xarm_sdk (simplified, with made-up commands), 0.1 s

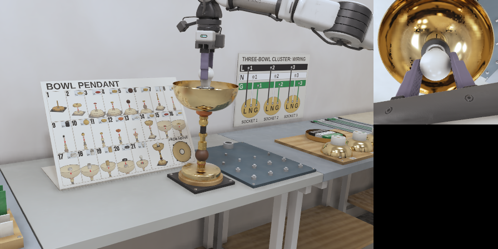R 603 524 315, -1 0 -100, 64 -77 0, 43. Base. Camera -248 1183 425, 80 -56 -23, -57 -82 4
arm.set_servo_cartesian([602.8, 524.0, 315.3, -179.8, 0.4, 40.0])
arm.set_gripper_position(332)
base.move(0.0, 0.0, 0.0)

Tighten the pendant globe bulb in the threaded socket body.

arm.set_servo_cartesian([604.2, 523.7, 316.4, -180.3, 0.4, 12.5])
arm.set_gripper_position(255)
base.move(0.0, 0.2, 0.0)
